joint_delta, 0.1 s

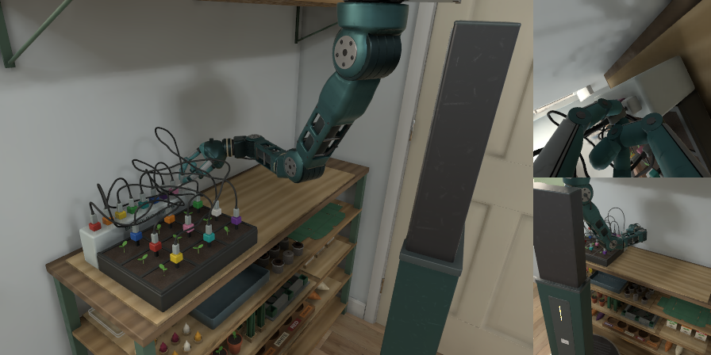R joints 31 24 67 86 -64 129, 601 -60 991, 42 72 -55, -81 3 -58, 16, tips 0 -9 153, -19 -11 99, -15 9 151. Torso joints 774. Base. Camera -101 779 1476, 41 -82 -41, -89 -46 3

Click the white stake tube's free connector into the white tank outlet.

R497497519487502519485t500512493i500500500m517491491
